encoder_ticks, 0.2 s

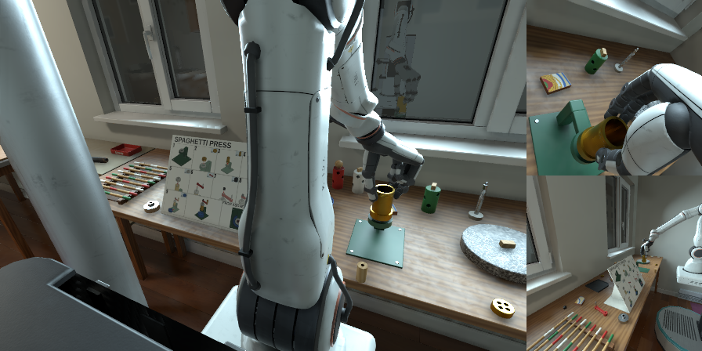R joints -1 -3 128 -57 45 66, 543 -75 988, -2 -2 -100, 71 -71 0, 42, tips 21 36 177, 33 99 178, 9 99 178, -15 61 80, -31 59 72. Torso joints 503. Base. Camera -169 -95 1397, 78 42 -46, 44 -90 -7
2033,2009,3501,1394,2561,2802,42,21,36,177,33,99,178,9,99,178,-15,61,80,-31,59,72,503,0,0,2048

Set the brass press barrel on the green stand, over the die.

2030,2010,3498,1392,2571,2807,27,23,55,172,32,87,175,9,89,175,-14,61,80,-30,59,73,503,0,0,2048
